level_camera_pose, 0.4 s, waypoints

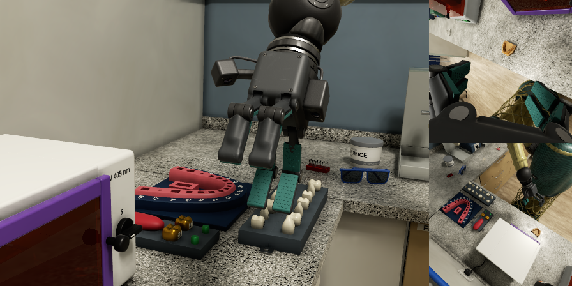R 48 155 460, -26 78 -57, 29 63 72, 112. Base. Camera 380, 1 23 97, 100 -2 0
R512539365474578443529563572112 B500500500

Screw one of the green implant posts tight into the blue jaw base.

R530552397495597478534522591112
